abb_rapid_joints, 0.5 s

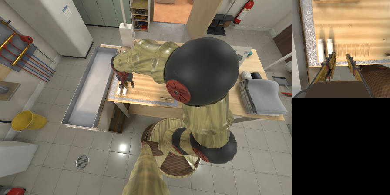R joints -46 1 29 102 -8 44 55, 403 350 130, 11 -2 -99, -6 -100 2, 38. Torso joints 216. Base. Camera 33 199 796, 38 2 -92, 6 -100 0
MoveAbsJ [-46.2,1.4,29.3,101.6,-7.9,44.3,55.0], vmax, fine, tool0;
g_MoveTo 38.0;
Set_torso [215.7];
Set_base [0.0,0.0,0.0];

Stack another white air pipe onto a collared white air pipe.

MoveAbsJ [-49.8,8.7,30.6,95.8,-8.3,40.9,59.5], vmax, fine, tool0;
